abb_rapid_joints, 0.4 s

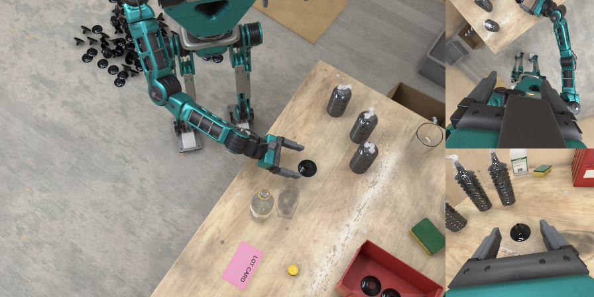R joints 52 -4 -47 58 -108 44 -43, 586 175 57, 31 85 -42, 94 -34 0, 82. L joints 170 21 -127 74 -24 115 -138, 311 154 506, 0 0 -100, 0 -100 0, 94. Torso joints 203. Camera 1120 -147 1587, -37 6 -92, 18 98 -1
T_ROB_R: MoveAbsJ [51.9,-4.2,-46.8,58.1,-108.3,44.1,-42.6], vmax, fine, tool0;
T_ROB_R: g_MoveTo 81.6;
T_ROB_L: MoveAbsJ [169.5,21.3,-127.2,73.6,-23.6,115.2,-137.7], vmax, fine, tool0;
T_ROB_L: g_MoveTo 94.0;
Set_torso [202.9];

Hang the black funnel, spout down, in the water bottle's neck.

T_ROB_R: MoveAbsJ [51.9,-10.6,-48.1,48.0,-110.1,36.8,-44.2], vmax, fine, tool0;
T_ROB_R: g_MoveTo 73.4;
